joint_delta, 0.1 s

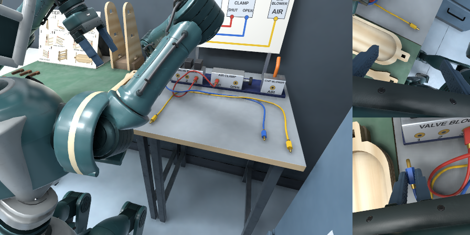R joints -38 146 36 107 -84 51 61, 539 -230 914, 50 -9 -86, -3 -100 9, 14. L joints 109 4 -57 96 -74 95 -161, 306 -109 1090, 5 -44 -90, -99 -12 0, 110. Torso joints 234. Base. Camera -222 -443 1288, 78 18 -60, 21 -98 -1

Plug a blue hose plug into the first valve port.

R441472542464454537518486 L499501500502500499501500 T501
